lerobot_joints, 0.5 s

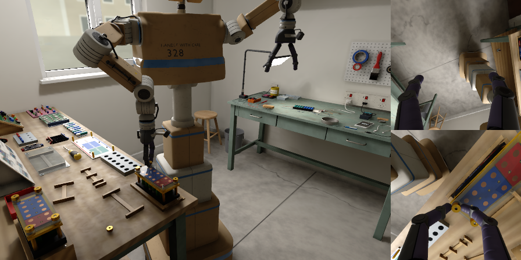R joints 83 29 -132 109 -48 -19 -165, 285 -252 892, 0 0 -100, 86 -50 0, 16, tips 0 -16 146, 0 16 146. L joints 135 39 -116 108 -84 33 -117, 362 304 1242, 0 0 -100, 0 -100 0, 126, tips 0 75 146, 0 -74 147. Torso joints 666. Base. Camera 1157 -440 1371, -85 38 -36, 41 91 0
{"right_j1.pos": 83.1, "right_j2.pos": 29.2, "right_j3.pos": -131.5, "right_j4.pos": 108.9, "right_j5.pos": -48.4, "right_j6.pos": -19.2, "right_j7.pos": -165.2, "right_grip.pos": 12, "right_thumb_x.pos": 0.0, "right_thumb_y.pos": -16.1, "right_thumb_z.pos": 145.9, "right_index_x.pos": 0.0, "right_index_y.pos": 16.3, "right_index_z.pos": 146.4, "left_j1.pos": 134.6, "left_j2.pos": 39.3, "left_j3.pos": -116.2, "left_j4.pos": 108.0, "left_j5.pos": -83.9, "left_j6.pos": 32.8, "left_j7.pos": -117.4, "left_grip.pos": 100, "left_thumb_x.pos": 0.0, "left_thumb_y.pos": 74.6, "left_thumb_z.pos": 146.0, "left_index_x.pos": 0.0, "left_index_y.pos": -74.0, "left_index_z.pos": 146.6, "t1.pos": 666.5, "forward.pos": 0.0, "left.pos": 0.0, "turn_left.pos": 0.0}

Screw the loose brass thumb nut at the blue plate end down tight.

{"right_j1.pos": 80.9, "right_j2.pos": 31.1, "right_j3.pos": -127.6, "right_j4.pos": 108.7, "right_j5.pos": -51.2, "right_j6.pos": -20.5, "right_j7.pos": -143.6, "right_grip.pos": 0, "right_thumb_x.pos": 0.0, "right_thumb_y.pos": -6.6, "right_thumb_z.pos": 142.6, "right_index_x.pos": 0.0, "right_index_y.pos": 3.3, "right_index_z.pos": 142.0, "left_j1.pos": 134.7, "left_j2.pos": 39.3, "left_j3.pos": -116.2, "left_j4.pos": 108.0, "left_j5.pos": -83.9, "left_j6.pos": 32.8, "left_j7.pos": -117.4, "left_grip.pos": 100, "left_thumb_x.pos": 0.0, "left_thumb_y.pos": 74.6, "left_thumb_z.pos": 146.0, "left_index_x.pos": 0.0, "left_index_y.pos": -74.0, "left_index_z.pos": 146.6, "t1.pos": 666.5, "forward.pos": -0.1, "left.pos": 0.0, "turn_left.pos": 0.0}
